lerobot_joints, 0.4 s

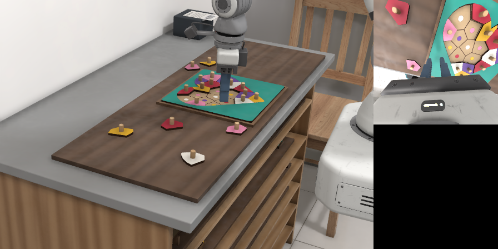R joints 13 25 130 -1 24 -32, 446 -89 66, 1 -1 -100, 34 -94 1, 20. Torso joints 442. Camera 41 1165 617, 33 -84 -44, -92 -39 4
{"j1.pos": 12.8, "j2.pos": 25.0, "j3.pos": 130.1, "j4.pos": -0.8, "j5.pos": 24.2, "j6.pos": -31.9, "grip.pos": 18, "t1.pos": 442.0}

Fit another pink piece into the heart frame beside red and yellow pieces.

{"j1.pos": 5.0, "j2.pos": 21.0, "j3.pos": 139.9, "j4.pos": -0.5, "j5.pos": 19.0, "j6.pos": -22.7, "grip.pos": 18, "t1.pos": 442.0}
